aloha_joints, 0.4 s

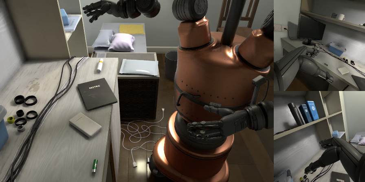R joints 25 7 17 143 67 -87 41, 363 -429 423, 75 -57 -33, -59 -81 7, 81, tips 13 -10 103, 18 89 104, 3 90 105, -11 90 102. L joints 3 44 -14 117 103 60 -92, 483 49 270, -10 -92 -37, -99 13 -3, 81, tips 13 10 103, 18 -89 104, 3 -89 105, -11 -90 102. Torso joints 190. Camera 909 109 680, -66 -40 -63, -53 85 1
[0.044, 0.763, -0.239, 2.048, 1.802, 1.046, -1.608, 1.00, 0.013, 0.010, 0.103, 0.018, -0.089, 0.104, 0.003, -0.089, 0.105, -0.011, -0.090, 0.102, 0.428, 0.123, 0.296, 2.498, 1.167, -1.511, 0.723, 1.00, 0.013, -0.010, 0.103, 0.018, 0.089, 0.104, 0.003, 0.090, 0.105, -0.011, 0.090, 0.102, 0.190]

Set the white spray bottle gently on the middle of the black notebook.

[0.044, 0.764, -0.238, 2.047, 1.802, 1.046, -1.608, 1.00, 0.013, 0.010, 0.103, 0.018, -0.089, 0.104, 0.003, -0.089, 0.105, -0.011, -0.090, 0.102, 0.428, 0.125, 0.296, 2.497, 1.167, -1.511, 0.724, 0.91, 0.013, -0.010, 0.103, 0.014, 0.089, 0.104, 0.003, 0.052, 0.093, -0.011, 0.054, 0.097, 0.190]
